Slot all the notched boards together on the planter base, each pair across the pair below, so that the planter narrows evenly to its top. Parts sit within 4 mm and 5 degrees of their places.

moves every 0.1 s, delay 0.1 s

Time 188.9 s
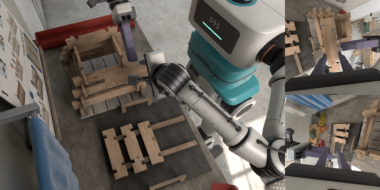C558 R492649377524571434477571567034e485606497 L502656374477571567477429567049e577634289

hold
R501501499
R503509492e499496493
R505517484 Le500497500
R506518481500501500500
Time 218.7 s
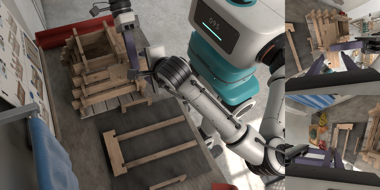C558 R494651369524571434477570567011e484601489 L502650373477570567476429566072e574634290

R499499501 L503490490499499500490
R496499505502500501500 L501493482497495499500
R491499511505500502500 L496500477496490498500
R486499517508499503500 L488516476493484497500
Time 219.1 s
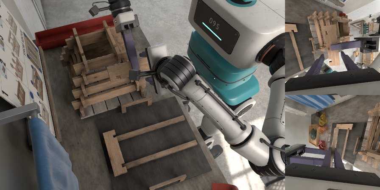C558 R494651370523572435477569568011e484601489 L502647369475572565474430567063e576632289

R483499522511499504500e501497499 L481532477490478495500e504492498
R478498527513499505500e506487498 L477539478489475493500e498492501
R475498531515500506500 L478539478490475492500e492493504
R473497533516500506500 L479539478491475491500
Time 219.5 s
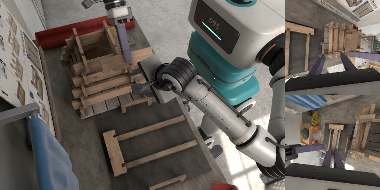C558 R486650380520582447472557577011e485598490 L495659359464581546449442564062e578630289

R472497534517499506500 L480539478492475491500
R471498535517499506500 L481539479492475490500
R472499535515499506500 L481538478493474489500
R472499535514499505500 L482538479494474489500
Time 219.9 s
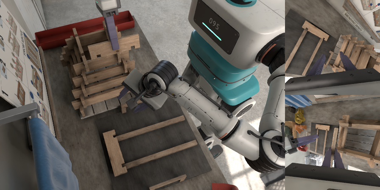C558 R473649396512595471467532589011e488593487 L485678348465592518418461542062e568629294

R471499535513500505500e503493497 L482538480496475488500
R472500534511500505500e503494500 L483538480497475488500
R473500533510499505500 L484538481498475488500
R474501531509499504500 L483538482499475488500
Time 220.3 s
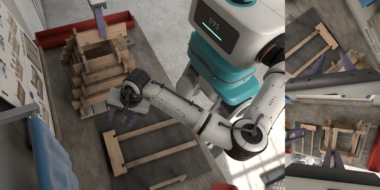C558 R462648409506599486465515592011e488591487 L479693340477597504404477513062e559631301

R477501527508499503500 L484537483500475488500
R481502522506500502500 L485534485501478490500
R486502517505500502500 L488530488502482492500
R491504511 L493523493501489495500
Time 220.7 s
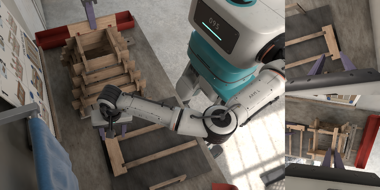C558 R451649422501600498464502593011e488592488 L471710332497600499404497474062e545639317

R496506505 L497517498500495499500
L498510500
hold
hold
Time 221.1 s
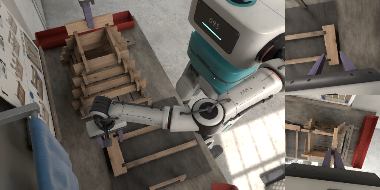C558 R450651425501600500463500593011e488593489 L470716331500600500406500466062e544641320

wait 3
R500500500
hold
hold
R500503500501500500500 L501502500501500499500
R500506500 L501505500
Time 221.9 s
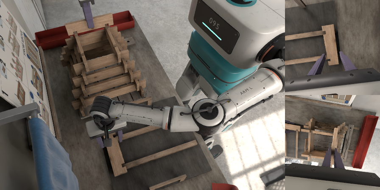C558 R450651425500600500463500593011e488593489 L470716331499600500406499467062e544641320

R500509500 L501508500
R500511500 L501509500
R500512500 L501509500
R500512500 L500508500
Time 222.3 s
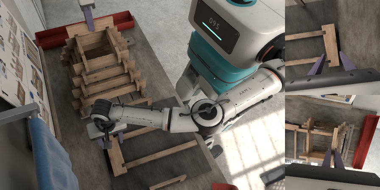C558 R450655425500600501463499593011e487594489 L470720331500600500406500467062e544643321

R500511500 L500506500
R500510500e501500501 L500504500
R500506500
L500501501
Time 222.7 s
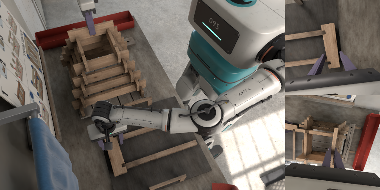C558 R450660425501600501463500593011e487595489 L470722331500600500406500467062e544645321

R500501500 L500500501
hold
R500501500500500501523 L500500500500500500460
L500500500500500500460
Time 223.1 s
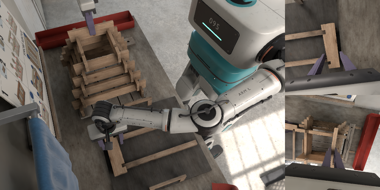C558 R450660425501600501463500593011e487595489 L470722331500600500406500467062e544645321

L500500500500500500460e499496500
hold
hold
L500500500500500500490
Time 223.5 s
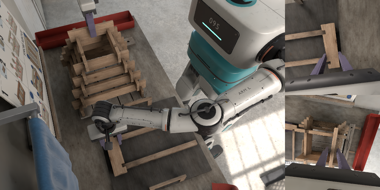C558 R450660425500600501463499593034e487595489 L470722331500600500406500467049e544644321

R500499500 L500498500500500500490
R500494500 L500489500500500500490
R500488500 L500478500
R500481500 L500465500500501500500
R501477499 L501456501500503500500
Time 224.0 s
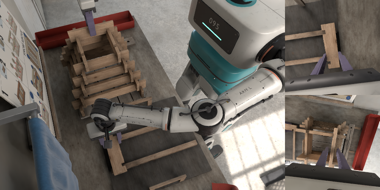C558 R450657425500600501463499593034e487594489 L470718331500600500406500467049e544641320

R505474494498500499500 L506455507499510504500
R510475489495500498500 L512458515498519509500e522479468
R518482480491500496500 L515462519498524512500e525482467
R525491472488501495500 L516465522500525512500e526485471
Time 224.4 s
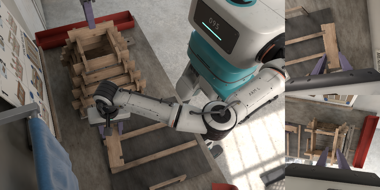C558 R452647422501600497463503593034e489591488 L472699334492600499402492482049e549633312

R528495469486501495500 L516467523502526512500
R528495468485501495500 L516466524502526512500
R529494468485501494500 L517465524503526512500
R529494468486501494500e501503507 L517466525505526512500
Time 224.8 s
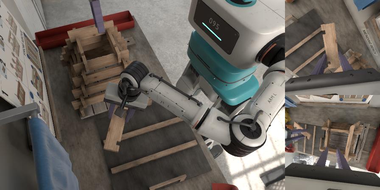C558 R463644409508597477465524591034e489593491 L479684344474596505406473519049e560627300

R528494468486501494500 L517466525506527511500
R528493468485500494500 L518466526507526511500
R528494469485500495500 L518466527508526510500
R527494470486501495500 L519465526509526509500
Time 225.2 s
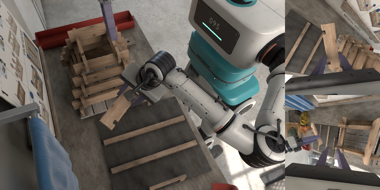C558 R477640393516588455470548582034e489596494 L488667356463588528429453553049e571628292

R525493472487501495500 L520464526510526509500
R522494475488501495500 L520465526511526508500
R518495480490500496500e500503503 L519469523511523506500e501505499
R514496484492500497500 L516473520509520504500e498503501
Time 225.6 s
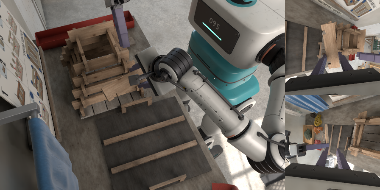C558 R488638382521577439475564572034e488598495 L497651367468577555460437567049e574630291

R511497488494500498500 L512480515507515503500
R508498493496500499500 L508487510505510502500
R503499497 L504494504
hold
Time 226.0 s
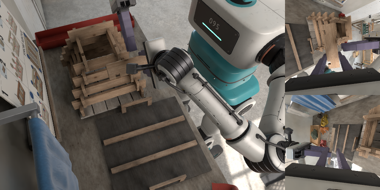C558 R492637377523571434476570567034e488598496 L502644373477571567476429567049e572632291

hold
R500500500 L500500500500500500500
R501501498
R503508491500500499500
R505515483
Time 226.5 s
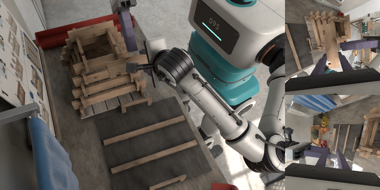C558 R492637376523571434476570567034e487598494 L502643373477571567477429567049e572632291

R505517481
R505515484499500500466
R503509491
hold
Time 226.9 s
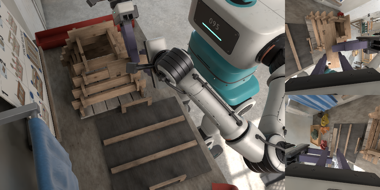C558 R494643370524571434477570567034e485598489 L502644373477571567476429567049e572632291

hold
hold
hold
L500499500500500500523
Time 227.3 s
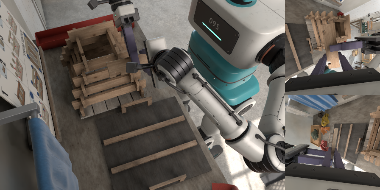C558 R494644369524571433477571567011e485598489 L502644373477571567477429567049e572632291

hold
hold
hold
hold
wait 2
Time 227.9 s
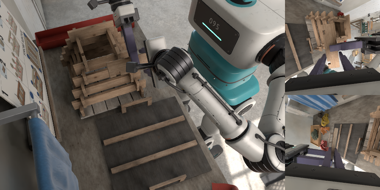C558 R494644369524571433477571567011e485598489 L502643373477571567477429567072e572631291

hold
L500500499
L502496495
R499499501501500500500 L504490490
R493499506506500502500 L504488488
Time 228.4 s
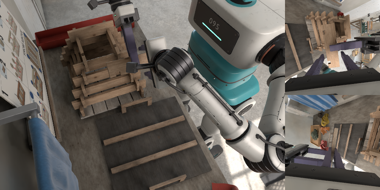C558 R494644369524571433477571567011e485598489 L502642372477570567477429566072e573631291

R486499512511500504500 L504488488
R477499520518499506500 L504487487
R469498527523499508500 L505486486
R463497532527499510500e508474471 L505484485
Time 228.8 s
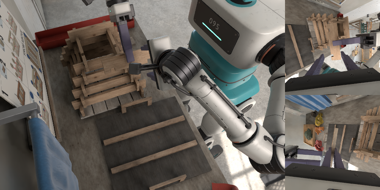C558 R488644374520581446473558577011e486594485 L504637367477570567477429566072e575629290

R459497536528498511500e509475467 L505483484
R454498540527498511500 L505484485
R453502541524499510500 L505486487
R463510532517499507500 L503488489
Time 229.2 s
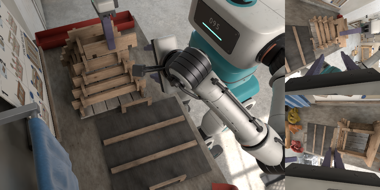C558 R471643389508598482465520592011e489585473 L506630360477570567477429566072e577626289

R477517520510499505500 L503491491
R489519509505499503500 L503493493
R497517503502500501500 L502494495e504493499
R499510500 L501497497e503495499
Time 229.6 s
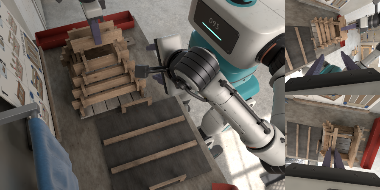C558 R460649399501600499463501593011e488586469 L508626356477571567477429566072e578625289

R500503500 L500499499
hold
hold
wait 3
R500503500
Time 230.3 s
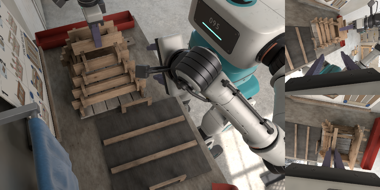C558 R460651399500600500463500593011e487586469 L508625355477571567477429567072e579623289

R500506500
R500509500
R500511500
R500512500
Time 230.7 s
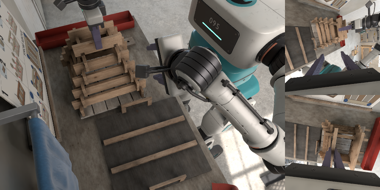C558 R460655399500600500464500593011e487587469 L508625355477571567477429567072e579623289

R500512500
R500511500
R500509500
R500505500
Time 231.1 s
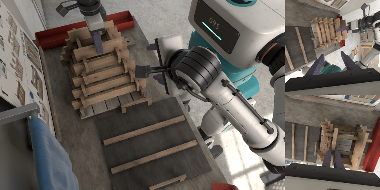C558 R460659399500600500463500593011e486589470 L508625355477571567477429567072e579623289

R500502500
hold
hold
R500502500500500500523
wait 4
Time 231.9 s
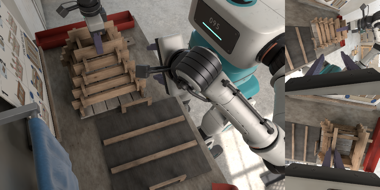C558 R460660399501600500463500593028e485589470 L508625355477571567477429567072e579623289

hold
R500494500
R500484500e505492498
R502473500500500500536
